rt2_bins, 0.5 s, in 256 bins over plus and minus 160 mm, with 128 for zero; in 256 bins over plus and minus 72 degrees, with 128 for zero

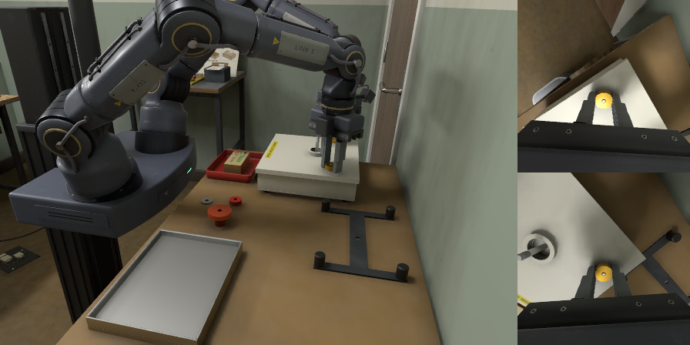R 569 -43 931, 0 0 -100, 77 -64 0, 25. L 570 140 931, 0 0 -100, 77 -63 -1, 25. Base. Camera 572 -795 1254, -20 88 -43, 97 22 1

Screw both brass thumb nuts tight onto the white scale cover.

0 128 128 128 128 128 26 255 128 128 128 128 128 26 255 128 128 128
